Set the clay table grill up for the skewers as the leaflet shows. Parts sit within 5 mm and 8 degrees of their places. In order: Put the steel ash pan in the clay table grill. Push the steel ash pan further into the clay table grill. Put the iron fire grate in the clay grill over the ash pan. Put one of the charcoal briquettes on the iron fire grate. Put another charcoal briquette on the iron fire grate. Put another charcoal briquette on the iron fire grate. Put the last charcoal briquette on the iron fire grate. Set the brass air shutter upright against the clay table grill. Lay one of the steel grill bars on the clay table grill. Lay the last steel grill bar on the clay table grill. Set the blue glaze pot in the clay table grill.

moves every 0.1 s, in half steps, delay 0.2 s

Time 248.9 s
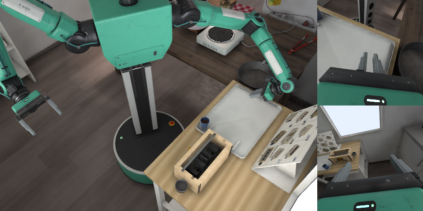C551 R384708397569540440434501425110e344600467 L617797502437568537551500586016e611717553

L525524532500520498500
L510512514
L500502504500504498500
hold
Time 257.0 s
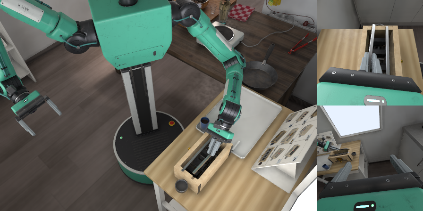C551 R383708397569540440434501425110e343600467 L543780396463570439429520567009e586755519

L502498502
hold
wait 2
L502500504
hold
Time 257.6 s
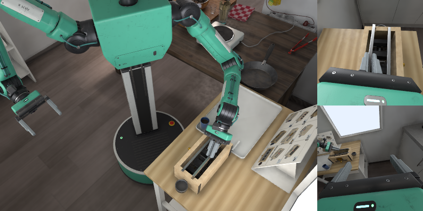C551 R383708397569540440434501425110e343600467 L543780396464570438428521566009e585755519

hold
hold
L498504502
L498512502502498500500
L498514502
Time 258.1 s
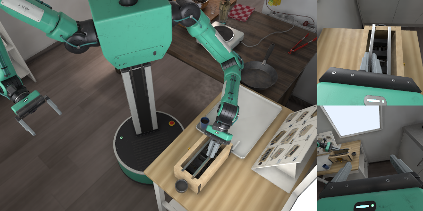C551 R383708397569540440434501425110e343600467 L544780396464570438428521566009e585755519

L498510502500500500500
L496508502500504500500
L496504502500504500500
L496504500498502500500
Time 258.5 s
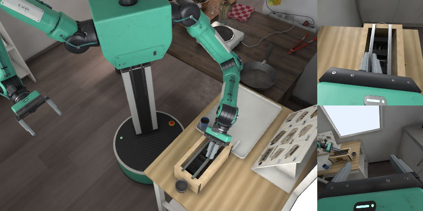C551 R383708397569540440434501425110e343600467 L543783396464570439428520566009e584756520

L494502496496500502500
L496502498
L498502500498500504500
L500500504498498504500
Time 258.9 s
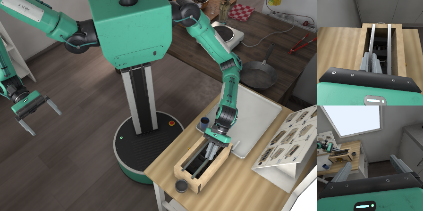C551 R384708397569540440434501425110e343600467 L542785395463569438428521566009e583757519

L498500506500496506500
L500500504506496510500
L502500504512498516500
L504500502516500520500
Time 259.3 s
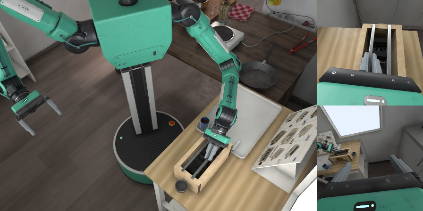C551 R383708397569540440434501425110e343600467 L542785395461568438426518565009e582757520

L506500502516500520500
L504498502510500514500
hold
hold
